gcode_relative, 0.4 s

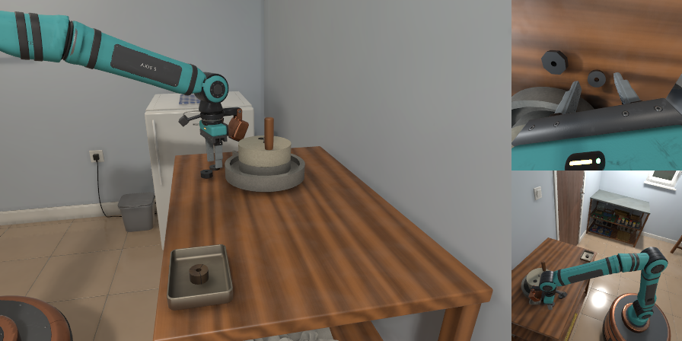R 763 175 827, 0 0 -100, -12 99 0, 61. Camera 537 -803 1185, 32 87 -37, 94 -35 -1

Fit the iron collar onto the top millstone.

G91 G1 X-0.4 Y-0.2 Z-8.2
